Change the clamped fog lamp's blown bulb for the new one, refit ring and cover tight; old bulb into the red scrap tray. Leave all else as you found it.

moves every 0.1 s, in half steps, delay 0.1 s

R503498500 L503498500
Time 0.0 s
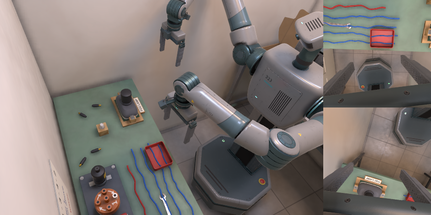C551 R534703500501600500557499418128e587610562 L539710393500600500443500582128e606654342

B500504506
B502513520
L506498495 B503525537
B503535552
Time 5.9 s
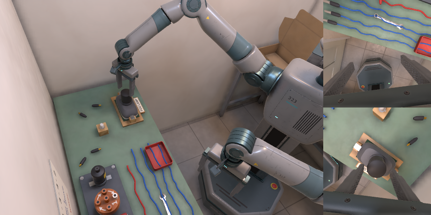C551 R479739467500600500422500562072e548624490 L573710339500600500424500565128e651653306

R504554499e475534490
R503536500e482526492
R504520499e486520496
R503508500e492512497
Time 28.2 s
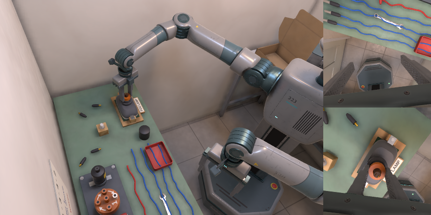C551 R480748467500600500558500581043e546666518 L573710339500600500424500565128e651654306

R503492500500370500500e498516501
R503490500500368500500e497512500
R503490500500388500500e499504498
R504492502501416502500e499502498
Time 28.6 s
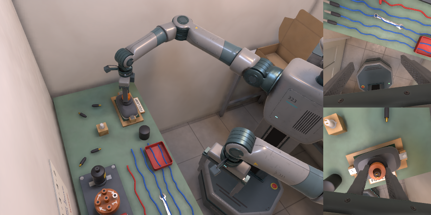C551 R480747467501600500486500599043e546669519 L573710339500600500424500565128e651653306

R504496502500452503500e501502502
hold
hold
hold
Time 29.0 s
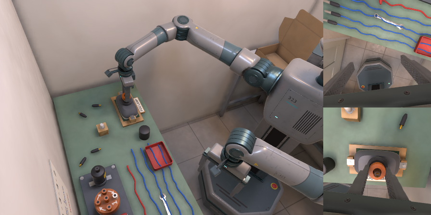C551 R480747467500600500466500594043e547669519 L573710339500600500424500565128e651654306

hold
R503486500
R504474502
R503454500
R505438496
R506432482
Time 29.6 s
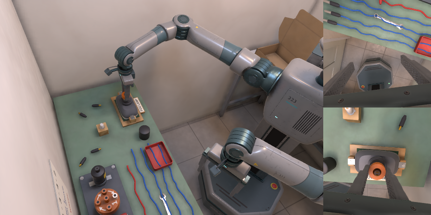C551 R479742466499600500465500594043e547666519 L573710339500600500424500565128e651654306

R507438462
R507460431e479420439
R504484404e469418415
R503514384e461432396
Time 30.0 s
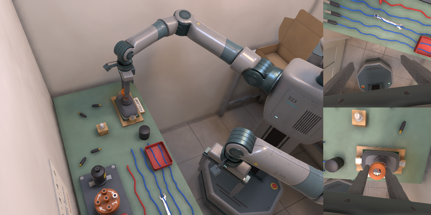C551 R480733458499600500466499594043e544654511 L573710339500600500424500565128e651654306

R502542374e459454388
R502568377
R502584382
R501598391
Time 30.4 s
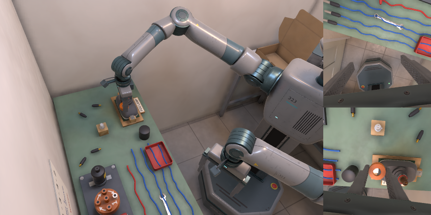C551 R479741436500600501465499594043e537647490 L573711338500600500424500565128e651654306

R502604398e461524378
R501606412e466534387
R501602425e472542400
R501588449e479546426
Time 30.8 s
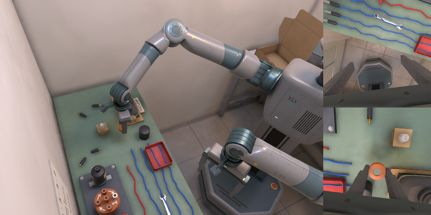C551 R479758420500600501465499594043e532650475 L573710339500600500424500565128e651653306

R501568470
R500542487
R500522497
hold
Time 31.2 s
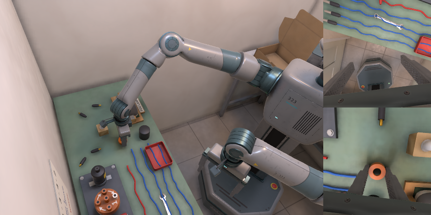C551 R479772413500600500466500594043e529657465 L573710339500600500424500565128e651653306

hold
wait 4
R501496502
hold
hold
